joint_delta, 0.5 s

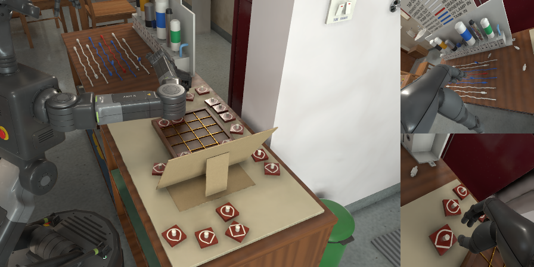R joints 95 48 -88 95 53 -75 68, 612 -262 93, 1 -1 -100, 96 -28 1, 24, tips 15 27 124, 24 66 126, 6 66 125, -10 41 66, -22 39 59. L joints 118 38 -55 98 79 -116 54, 468 186 414, 0 0 -100, -100 0 0, 96, tips 15 12 123, 21 -106 124, 4 -106 125, -13 -107 122, -28 -104 102. Torso joints 205. Base. Camera -522 -1042 926, 68 40 -61, 52 -86 1

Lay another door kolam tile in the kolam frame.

R484389513250578635268499t500500500i500500499m500499500r500500500l500500499 L500500501501501499501500 B500500500
